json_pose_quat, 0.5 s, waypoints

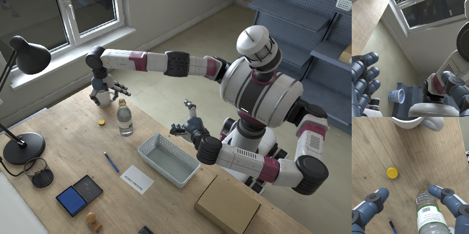R 601 -514 134, -1 0 -100, -94 35 1, 57, tips 0 -41 145, 23 103 129, 0 34 147, -23 103 129. L 504 -138 233, -46 -84 -28, -43 -6 90, 91, tips 0 55 146, 23 -54 147, 0 -54 147, -23 -54 147. Camera 1063 276 979, -53 -42 -74, -66 75 4
{"right": {"position": [0.601, -0.514, 0.134], "rotation": [0.005, 0.569, -0.822, -0.006], "gripper": 0.057, "thumb": [0.000, -0.041, 0.145], "index": [0.023, 0.103, 0.129], "middle": [0.000, 0.034, 0.147], "ring": [-0.023, 0.103, 0.129]}, "left": {"position": [0.504, -0.138, 0.233], "rotation": [0.599, 0.727, -0.332, -0.041], "gripper": 0.091, "thumb": [0.000, 0.055, 0.146], "index": [0.023, -0.054, 0.147], "middle": [0.000, -0.054, 0.147], "ring": [-0.023, -0.054, 0.147]}}

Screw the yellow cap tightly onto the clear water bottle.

{"right": {"position": [0.646, -0.519, 0.071], "rotation": [0.001, 0.707, -0.707, 0.001], "gripper": 0.050, "thumb": [0.000, -0.035, 0.145], "index": [0.023, 0.102, 0.129], "middle": [0.000, 0.032, 0.147], "ring": [-0.023, 0.102, 0.129]}, "left": {"position": [0.526, -0.192, 0.217], "rotation": [0.698, 0.612, -0.308, 0.209], "gripper": 0.094, "thumb": [0.000, 0.057, 0.146], "index": [0.023, -0.055, 0.147], "middle": [0.000, -0.055, 0.147], "ring": [-0.023, -0.055, 0.147]}}
